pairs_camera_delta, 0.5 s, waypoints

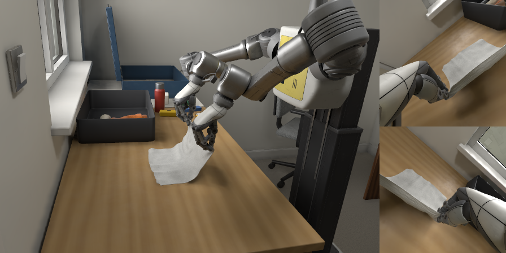R -4 -25 1226, 17 89 42, -94 27 -20, 0, tips 18 50 134, 30 57 137, 7 52 135, -11 46 60. L 61 64 1004, 17 90 40, 96 -25 14, 0, tips 17 -44 135, 21 -54 136, 7 -48 134, -11 -46 60. Base. Camera 551, 5 -93 -36

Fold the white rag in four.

R: position x=-28 y=+12 z=+6 rotation rx=+0.4 ry=+3.2 rz=-1.7 thumb thumb_x=+3 thumb_y=+27 thumb_z=-13 index index_x=-9 index_y=-19 index_z=-8 middle middle_x=-1 middle_y=-12 middle_z=-7 ring ring_x=+0 ring_y=-1 ring_z=+0 | L: position x=-31 y=+8 z=+3 rotation rx=+0.1 ry=+1.7 rz=-2.0 thumb thumb_x=+4 thumb_y=-31 thumb_z=-14 index index_x=+0 index_y=+17 index_z=-7 middle middle_x=-2 middle_y=+11 middle_z=-7 ring ring_x=+0 ring_y=+0 ring_z=+0 | base forward=+0 left=+0 turn_left=+0.0
